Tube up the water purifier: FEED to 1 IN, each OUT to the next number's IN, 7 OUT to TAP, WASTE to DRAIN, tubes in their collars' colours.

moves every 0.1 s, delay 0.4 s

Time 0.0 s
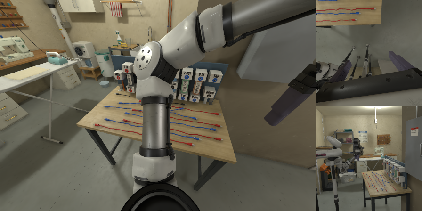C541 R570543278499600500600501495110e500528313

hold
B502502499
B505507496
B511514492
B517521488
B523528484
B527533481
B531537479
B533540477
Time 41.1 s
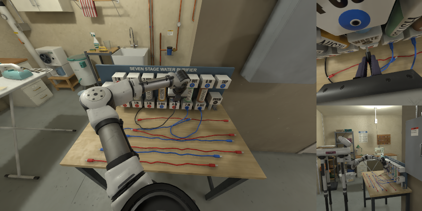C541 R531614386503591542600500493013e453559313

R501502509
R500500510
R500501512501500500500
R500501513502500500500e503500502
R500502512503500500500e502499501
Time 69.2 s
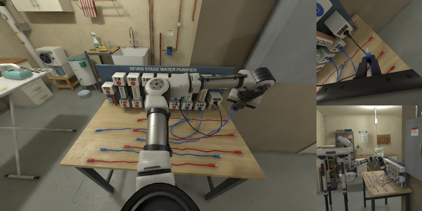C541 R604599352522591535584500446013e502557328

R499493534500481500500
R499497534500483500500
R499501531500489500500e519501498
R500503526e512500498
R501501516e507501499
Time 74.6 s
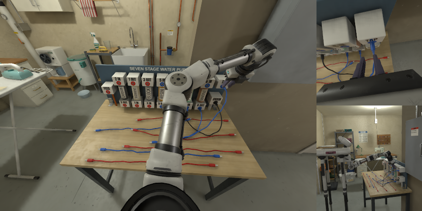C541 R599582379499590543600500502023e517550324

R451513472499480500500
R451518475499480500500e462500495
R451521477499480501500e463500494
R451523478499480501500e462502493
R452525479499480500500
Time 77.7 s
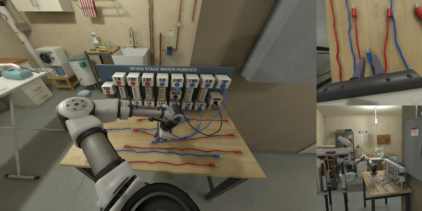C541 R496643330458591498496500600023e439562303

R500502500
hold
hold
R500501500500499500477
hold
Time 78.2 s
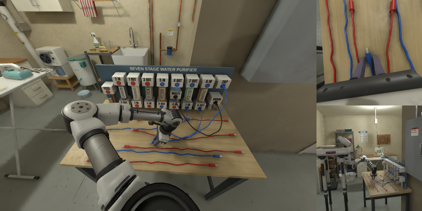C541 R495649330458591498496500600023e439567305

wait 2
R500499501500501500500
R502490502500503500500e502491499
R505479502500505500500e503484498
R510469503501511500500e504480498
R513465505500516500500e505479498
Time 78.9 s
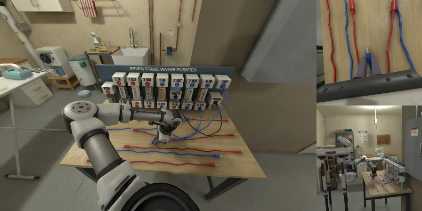C541 R496649330458591497495500600013e439567305

R516464507500519500500
R519466509500519500500
R521467510500520500500
R523469512500520500500
R523470513500519500500
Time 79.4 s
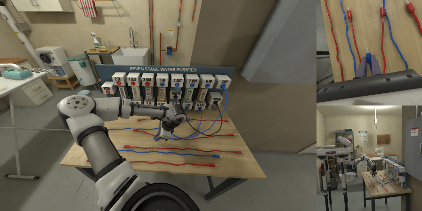C541 R499639331458591504510500600013e441559304

R524471514500519500500e513487505
R525471515500519500500e514487505
R526472515500520500500e513489505
R526473516500519500500
R526474517500519500500
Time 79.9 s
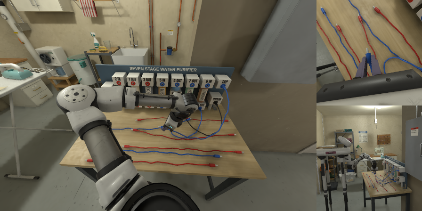C541 R510622337462591518543500590013e446552305

R527475517501519500500
R528476518501520499500
R528477520500520499500
R528479521500519500500e514497508
R528481523500519500500e515497508
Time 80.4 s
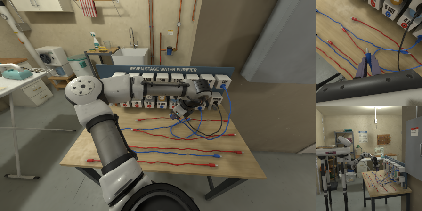C541 R523608345470591529571501571013e453547308

R527482525501520500500e514500508
R526485528500520500500e513504509
R525487530500519500500e514505510
R523489532500519500500e513513513
R521492533501519499500e512523516
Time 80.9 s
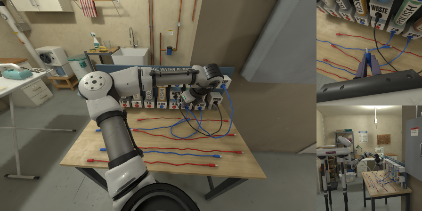C541 R536597353481591537589500546013e460546312

R518496536501519499500e512523515
R515498537501517500500
R509500533501511500500
R505502526
R502502514
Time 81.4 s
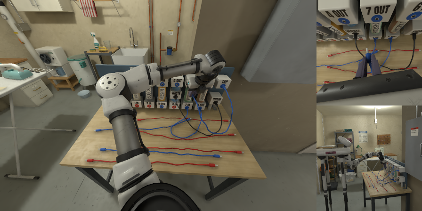C541 R550590370496591541600500509013e467551319

hold
hold
hold
R500500500
hold
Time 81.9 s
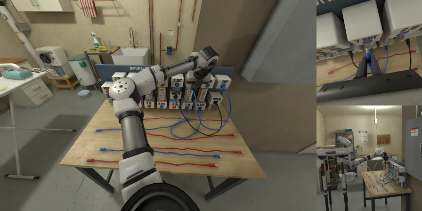C541 R555590385504591542600499493013e473557323

hold
R502499503
R505499507499499501500
R505500509
R503502509
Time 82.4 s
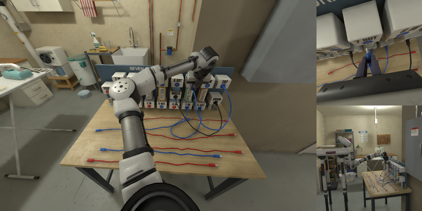C541 R555590385504591542600499493013e473557323

R500502510
R501501510
R500500510501500500500e503498500
R499500512502500500500
R499500512503500500500
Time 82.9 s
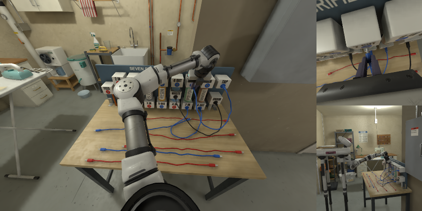C541 R556590388502591541600500494013e476557324

R498501511
R498501513504500499500
R497501512504500499500
R497501513505499499500
R497502514505499500500
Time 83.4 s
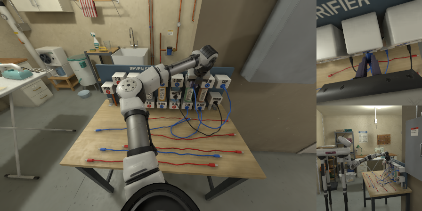C541 R556590392502591541600501493013e478557325

R498501509503499500500
R500500502501499500500
R500500499500499500500
R500499498
R500499498
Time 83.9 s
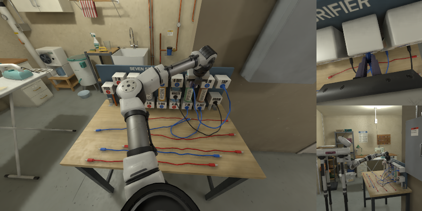C541 R556590393503591542600500493013e478557326

hold
hold
R500499500
hold
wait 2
R500500499500500500510
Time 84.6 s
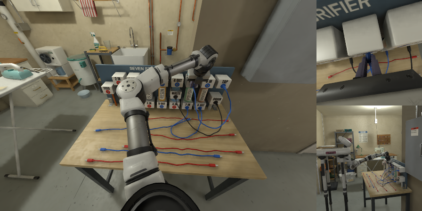C541 R556590392503591542600500493013e478557325

hold
hold
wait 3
R500498499
R498489492
R493480484
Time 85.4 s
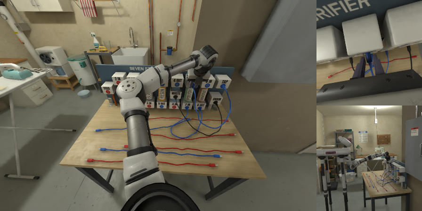C541 R556590392503591542600500494023e478557325

R480475477
R466478474499499500500e467488483
R454487475499495500500e459491479
R448497478499491500500e457497478
R445504481500486500500e458501477
R443508483500482500500e461502476
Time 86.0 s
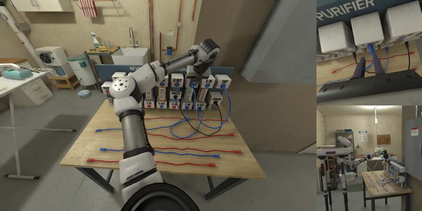C541 R551582385503591542600500494023e474554323

R442510484499481501500e464502475
R443512485499481501500e466503474
R443514486500481500500e468505473
R444515487500481500500e470507473
R444516488499481500500e472507473
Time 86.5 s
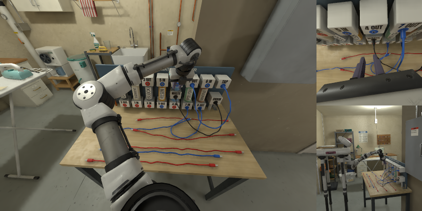C541 R524582375494591542599500515023e453553311

R445518489499481500500e475508474
R445520490500481500500e476509473
R445520490500481501500e479509474
R445520491500481501500e481508474
R446522491500481500500
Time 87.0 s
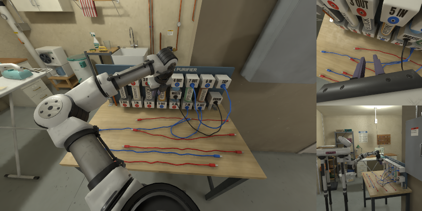C541 R495589368480591537588500547023e436556297

R446522491500481500500
R447523491499481500500e486511478
R447523491500481501500e489509480
R447524491500481501500e490510481
R448525491500481500500e490512481
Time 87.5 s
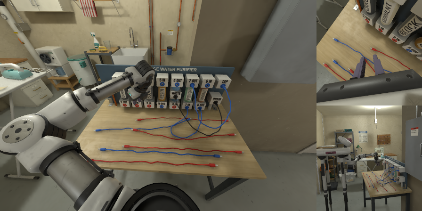C541 R468600363469591529568500574023e425561284

R448525491500481500500e491514483
R449526491500481500500e493513486
R450528491500481500500e494514488
R451529491500481501500e495514490
R453531490500481501500e496516493
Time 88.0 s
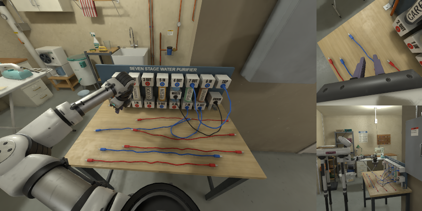C541 R441612359461591516539500592023e418567273

R455534490500481501500e497516495
R459535491500482500500
R470530493500487500500
R483523496500492500500
R493512498
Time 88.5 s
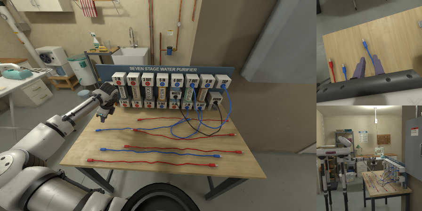C541 R416627354458591502506501600023e415574267

hold
hold
hold
R497506501
R494513502501501500500
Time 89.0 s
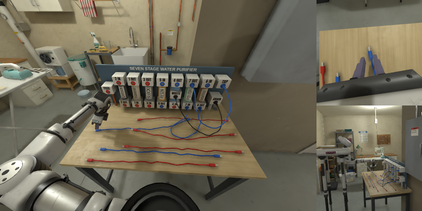C541 R404639352458591495489501599023e415582266

R495520502e500509500
R497521501501501501500e500507500
R499518500
R500514500
R500507500
hold
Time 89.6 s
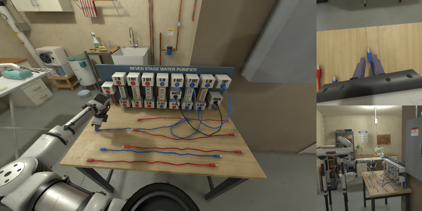C541 R403642352458591496490500600023e414584266

hold
R500501500500500499477
hold
hold
hold
hold
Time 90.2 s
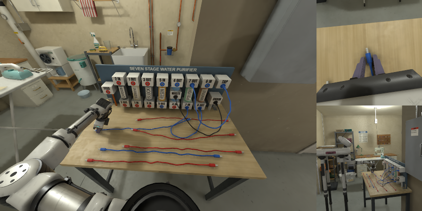C541 R402649352457590496491500600023e414586266

hold
R500495500500501500500
R500484500500502500500
R497468498500505500500
R491454496500509500500e497473486
R486447494500511500500
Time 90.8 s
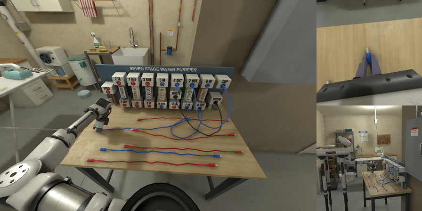C541 R402649352458591496491500600013e414587266

R482445492500512500500
R481446491500513500500e499474480
R479447491500513501500e500474480
R479447491500513501500e501477482
R478448491500512500500e502479483
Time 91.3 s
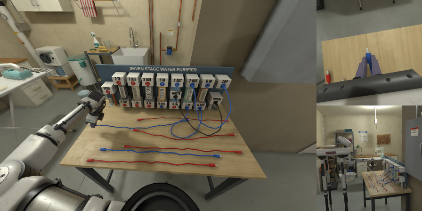C541 R400635351458591500500500600013e413577261

R478448490500512500500e503479485
R478447490500513500500e504479487
R480447489500513500500e504481490
R482447489500512500500e505481491
R492451489500512501500e505481491
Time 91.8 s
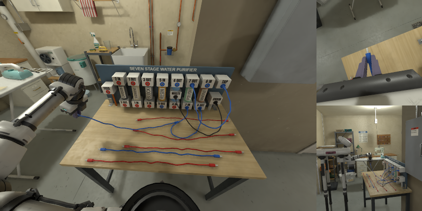C541 R389605346459590511524500597013e413565251

R510458490500513501500e505483489
R530473494500513500500e503491488
R545492500500513500500e501498489
R552509506500512500500e499504493
R554519511500512500500e497508499
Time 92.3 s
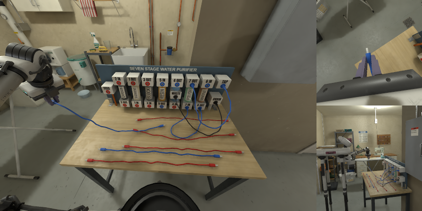C541 R380579341462590519545500589013e416555245

R553523514500513499500e496511504
R552526516500513499500e496512508
R550528517500513499500e497511512
R550527517500513500500e498509515
R549527517500513500500
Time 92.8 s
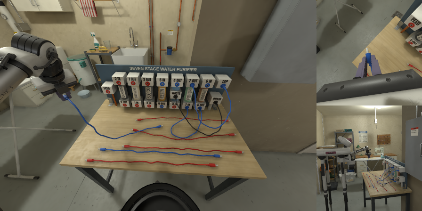C541 R399574341466590527562500578013e416554241

R549528518500513500500
R548529518500512499500e499512523
R549529518500512500500e501510526
R548529518500513500500e503509529
R548529519500513500500e503511530
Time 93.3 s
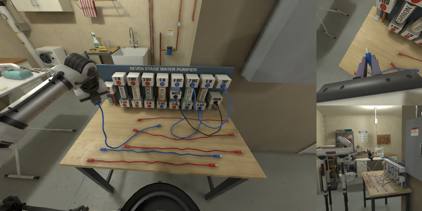C541 R427589350473590535580500560013e414560247

R548529519500513500500e505511532
R548529519500513500500e507512534
R548529520500513499500e508514534
R547529520500512499500e510514535
R546529521500512500500e513514537
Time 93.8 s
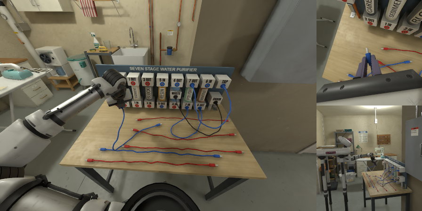C541 R452604359482590539591501541013e415565260

R546529521500513500500e515512536
R546529522501513500500
R546529523501513500500
R545528525500512500500
R543528527500512500500e525514536
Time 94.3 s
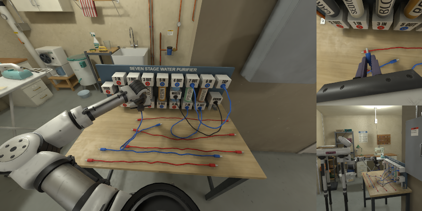C541 R476619369491590542598500520013e420572279

R536524527500509500500
R524517524
R512509517
hold
R500501502501501500500
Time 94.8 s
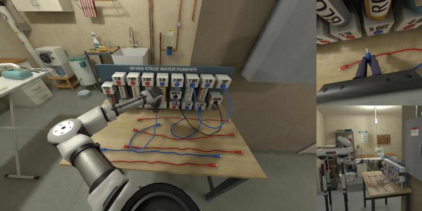C541 R500633381500590543600501498013e431579297

hold
hold
hold
hold
R503498502499499499500
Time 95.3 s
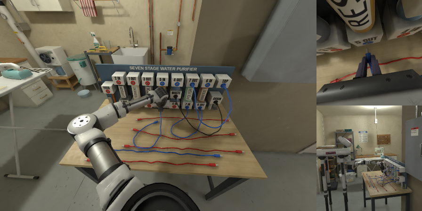C541 R506638388502590543600501494013e436582304

R506497505
R506499507
R502501509
R500501509
R500500510
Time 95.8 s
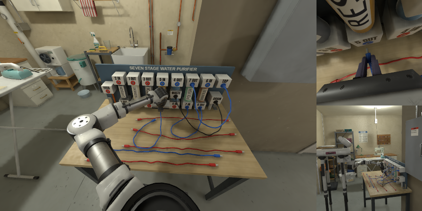C541 R507638388503590543600500494013e437582304

R500500510501500500500
R500499511502500500500
R500500510503500500500
R500500510e501498501
R500500511504500499500
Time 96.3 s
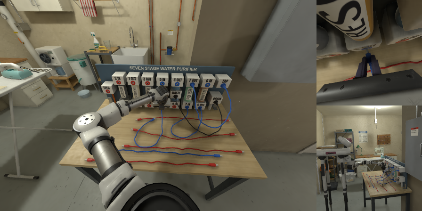C541 R508638392503591542600500494013e439582307

R500500513505500499500
R500501514
R500500514
R500499506502500500500
R500499500500500500500
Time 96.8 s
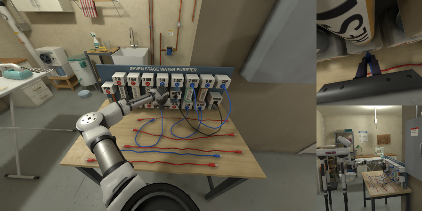C541 R508639395503591542600500494013e441583309

R500498498
R500498497500500500500
R500498497
hold
hold
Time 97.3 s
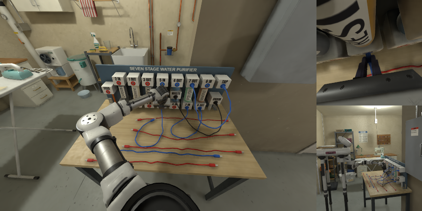C541 R508639395503590543600500494013e440583308

R500499499
hold
hold
hold
R500500500
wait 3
R500500500500500500510
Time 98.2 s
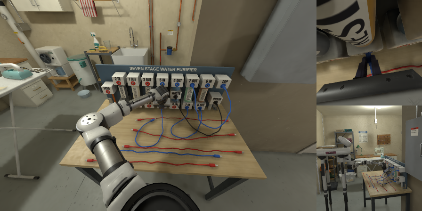C541 R508639395503590543600500494013e440584308

hold
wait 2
R499498498
R497489492
R493479485
R482471480499498500500
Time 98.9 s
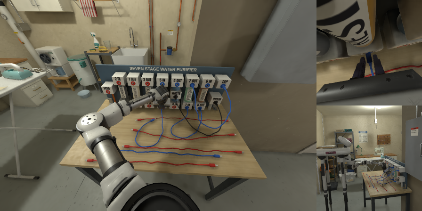C541 R508639395503590543600500494023e441584308

R471468478499497500500e478481475
R461470479499496500500e475481469
R456475481500495500500
R452481483500495500500
R449486484499495500500
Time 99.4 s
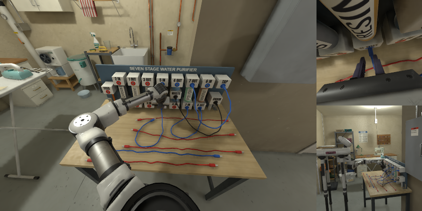C541 R505631390503590543600500495023e436580304

R447492486499495500500e480498465
R447498488499495500500e483499467
R447504491500496500500e485502468
R448511494500496500500
R451521497500495500500
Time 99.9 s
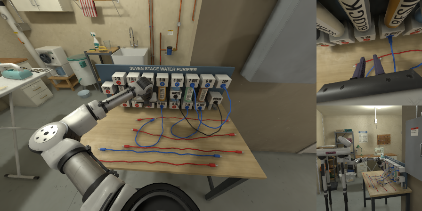C541 R482619380499590543600500503023e424575287

R458528499500495500500
R473529501500496501500
R487524502e499510498
R496514502e500503501
hold
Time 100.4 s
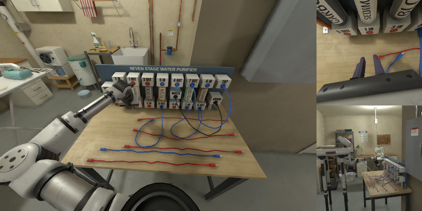C541 R456623376496591542599499511023e417578272

hold
hold
R504490497
R508480494
R514476491500506500500
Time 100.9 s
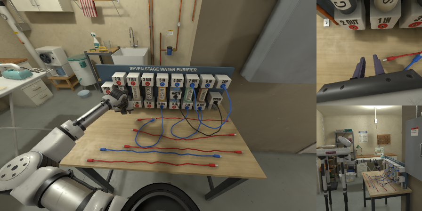C541 R448633377494591542599500514023e416583270

R520479491500512500500
R524485492499517500500e499495497
R525489494499518500500e500496500
R527493496500519499500e501500503
R528496497500519499500e501503504
